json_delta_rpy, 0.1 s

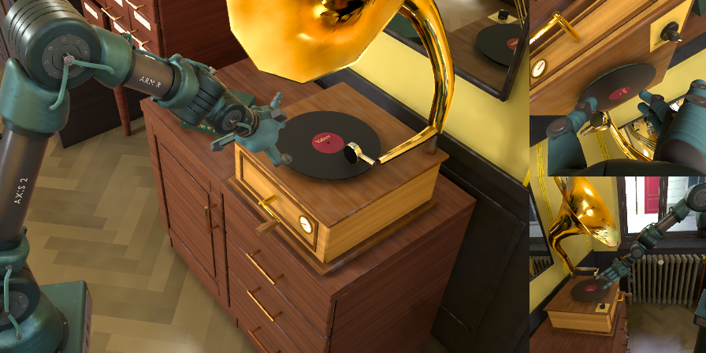R 330 -560 972, 40 -56 -73, 91 12 40, 65, tips 0 -42 144, 35 101 131, 12 41 147, -12 40 147, -35 101 131. Camera -673 -360 1840, 71 -12 -69, -16 -99 0

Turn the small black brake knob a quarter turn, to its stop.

{"arm": {"position": {"x": 15.9, "y": 10.0, "z": -1.0}, "rotation": {"roll": 2.3, "pitch": 2.6, "yaw": -2.4}, "grip": 0.52, "index": {"index_x": 0.0, "index_y": 0.7, "index_z": -0.9}, "little": {"little_x": 0.0, "little_y": 0.7, "little_z": -0.9}}}
